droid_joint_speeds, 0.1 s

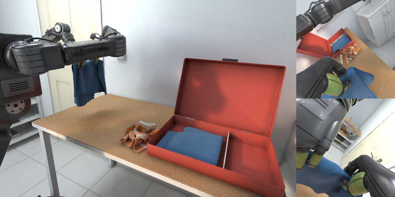R joints 99 25 -84 75 120 -69 -39, 524 -10 340, -1 7 -100, 5 100 7, 5, tips 16 41 122, 21 60 125, 4 61 125, -13 60 121, -28 58 109. L joints 81 24 -56 108 95 -84 -7, 382 -17 342, 0 0 -100, -1 100 0, 2, tips 16 -42 122, 21 -60 126, 3 -59 126, -13 -56 122, -27 -55 110. Torso joints 468. Base. Camera -293 -843 501, 84 44 -33, 48 -88 4

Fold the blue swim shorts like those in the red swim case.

[0.00, 0.00, 0.00, 0.00, 0.00, 0.00, 0.00, 1.00, 0.000, 0.000, 0.000, 0.000, 0.000, 0.000, 0.000, 0.000, 0.000, 0.000, 0.000, 0.000, 0.000, 0.000, 0.000, 0.00, 0.00, 0.00, 0.00, 0.00, 0.00, 0.00, 1.00, 0.000, 0.000, 0.000, 0.000, 0.000, 0.000, 0.000, 0.000, 0.000, 0.000, 0.000, 0.000, 0.000, 0.000, 0.000, 0.000, 0.000, 0.000, 0.00]
